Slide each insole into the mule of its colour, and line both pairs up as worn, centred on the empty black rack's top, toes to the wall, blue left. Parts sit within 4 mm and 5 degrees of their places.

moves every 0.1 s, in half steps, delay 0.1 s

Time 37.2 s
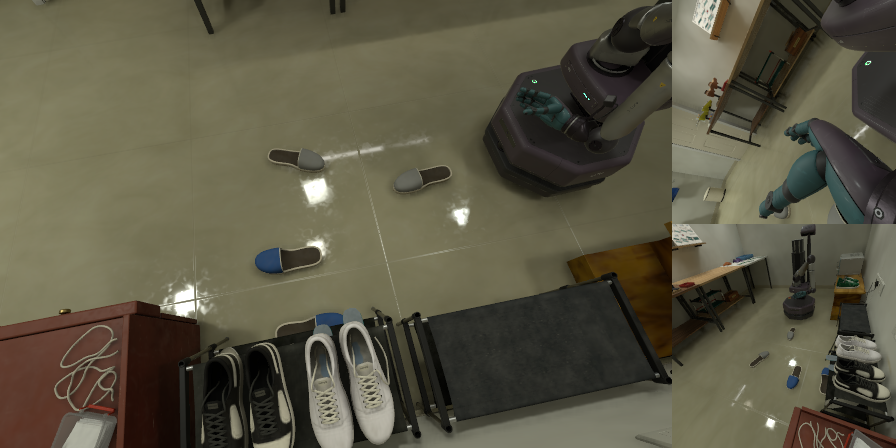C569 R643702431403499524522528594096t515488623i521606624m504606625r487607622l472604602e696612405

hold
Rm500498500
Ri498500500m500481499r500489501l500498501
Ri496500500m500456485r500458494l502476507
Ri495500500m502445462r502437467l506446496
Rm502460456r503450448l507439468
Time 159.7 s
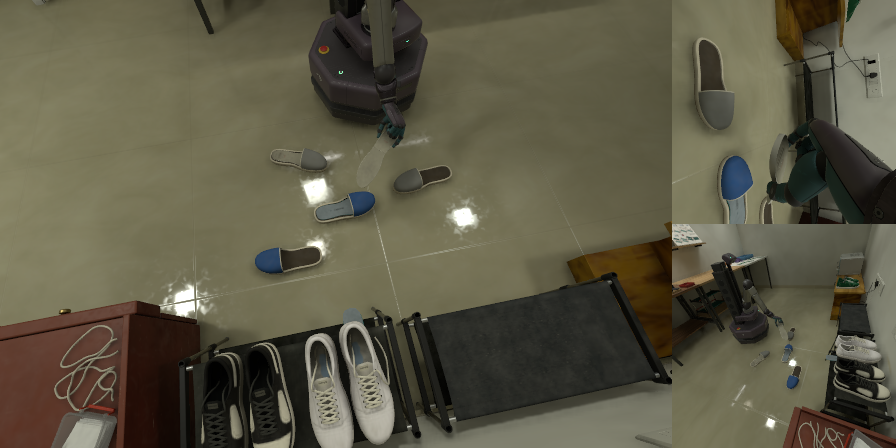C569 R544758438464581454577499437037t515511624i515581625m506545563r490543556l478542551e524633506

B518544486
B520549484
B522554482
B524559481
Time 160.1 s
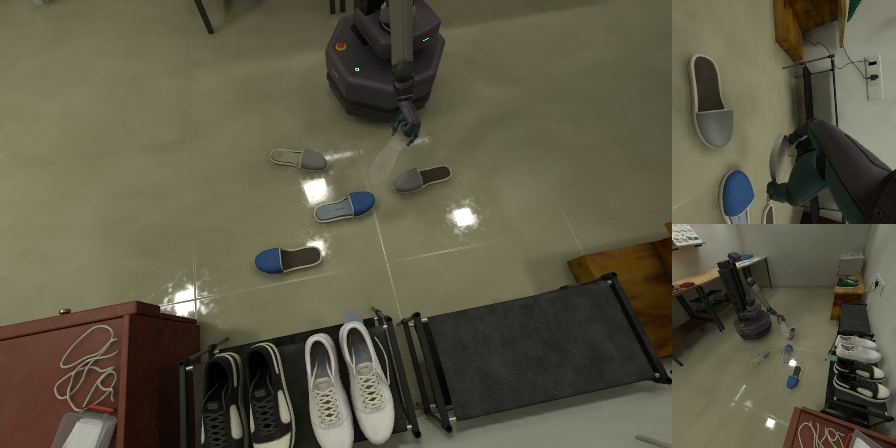C569 R559758440462581456575499434037t515511624i515581625m506545563r490543556l478542551e541633509

B525563480
B526565479
B527566478
B527567478
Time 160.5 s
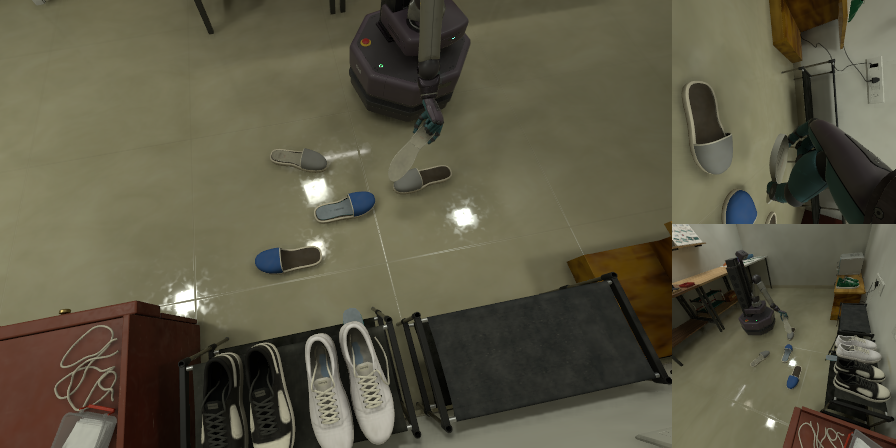C569 R580758442459581458571499429037t515511624i515581625m506545563r490543556l478542551e565633512

B527566479
B526564480
B525561480
B523557481
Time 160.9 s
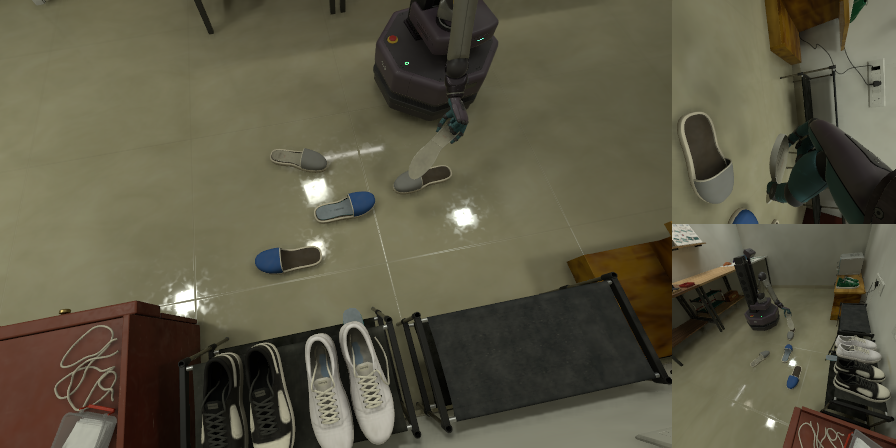C569 R602758443456581461566499425037t515511624i515581625m506545563r490543556l478542551e592633513

B521552483
B519546485
B516540487
B513533489
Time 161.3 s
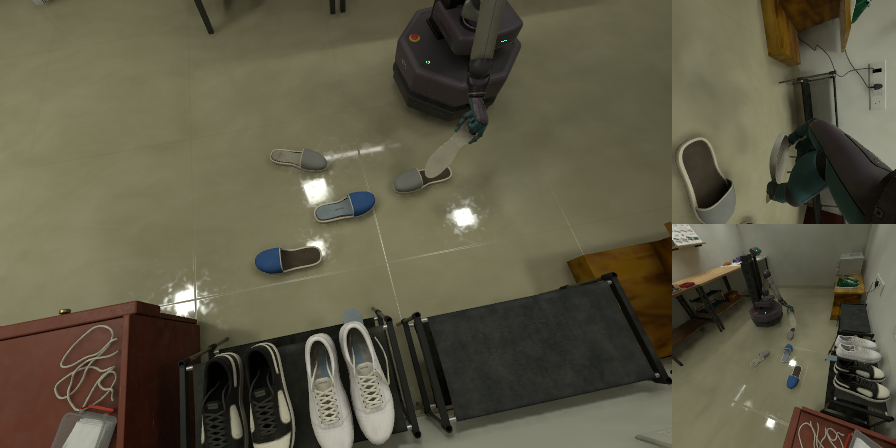C569 R619758442454581463562499422037t515511624i515581625m506545563r490543556l478542551e613633513

B509525492
B506517495
B503509497
hold
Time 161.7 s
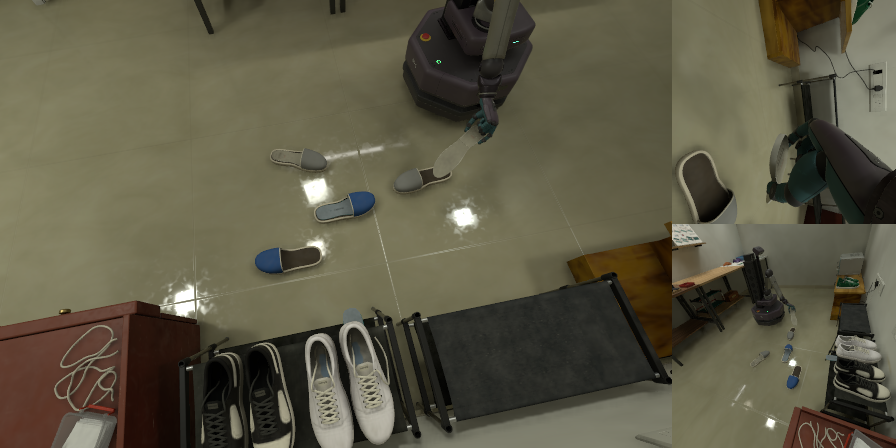C569 R626758442454581464561499420037t515511624i515581625m506545563r490543556l478542551e624633512

hold
hold
hold
R504504501500502500500
